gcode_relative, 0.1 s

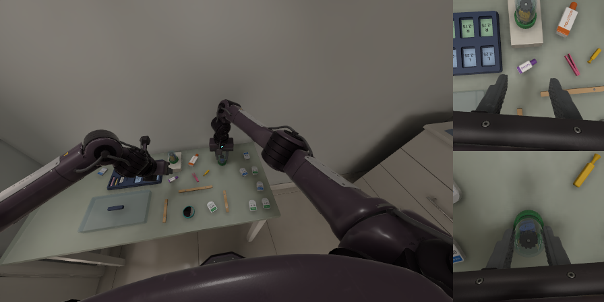R 608 -60 48, 0 0 -100, 13 99 0, 37. L 498 197 141, 43 -7 -90, -15 -99 0, 54. Base. Head -9 50. Camera 129 -9 667, 64 -10 -76, -15 -99 0

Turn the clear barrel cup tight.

T1 G91 G1 X0.5 Y1.0 Z1.0 A0.0 B0.0 C0.0 S55.8
